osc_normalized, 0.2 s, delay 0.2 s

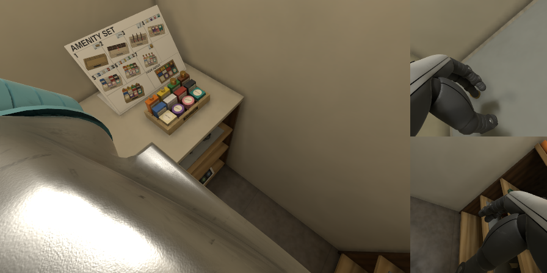R 138 -321 734, 0 0 -100, 88 -48 0, 96, tips 15 -12 123, 21 106 124, 4 106 125. L -308 556 968, 0 0 -100, 11 -99 0, 42, tips 15 -19 124, 24 -75 125, 6 -75 125. Base. Head 40 58. Camera 85 44 1473, 40 34 -85, 65 -76 0

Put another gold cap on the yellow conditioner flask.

[0.000, 0.000, 0.000, 0.000, 0.000, 0.000, -1.00, 0.000, 0.000, 0.000, 0.000, 0.000, 0.000, 0.000, 0.000, 0.000, -0.293, 0.008, -0.012, -0.002, -0.002, 0.154, 0.13, 0.000, 0.000, 0.000, 0.000, 0.000, 0.000, 0.000, 0.000, 0.000, 0.000, 0.000, 0.000, 0.000, 0.000]
